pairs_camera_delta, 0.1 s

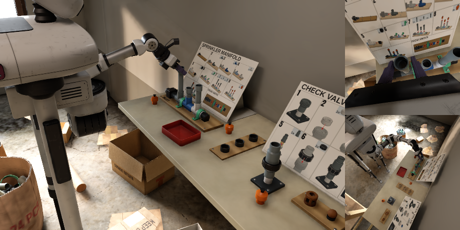R 42 -213 1422, 63 46 63, 47 41 -78, 45. Base. Camera 664, 1 -88 -47

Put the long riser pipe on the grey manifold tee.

position x=+0 y=+0 z=+0 rotation rx=-0.2 ry=+0.0 rz=+0.0 grip=+2
